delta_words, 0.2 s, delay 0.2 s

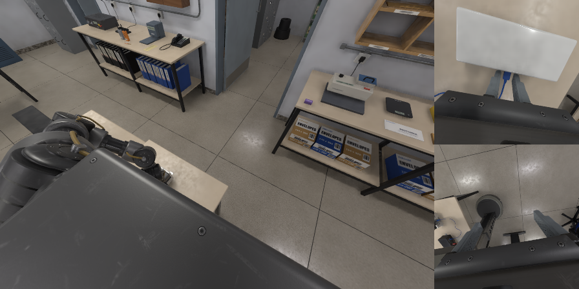R 537 151 -17, 0 100 0, 88 0 -48, 110. L -283 761 262, -10 99 6, 53 0 85, 25. Base. Head 29 54. Camera 827, 0 81 58, 100 0 0

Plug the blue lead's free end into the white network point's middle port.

R right 0 L up 71 ccw 8 B500500500
